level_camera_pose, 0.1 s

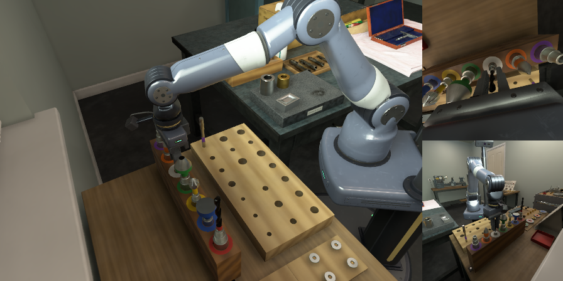R -129 552 545, -1 100 0, -45 0 89, 19. Base. Camera 1506, -4 67 74, 100 6 0
R468638386499600500455500589019 B500500500

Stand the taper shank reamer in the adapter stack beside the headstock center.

R468630386
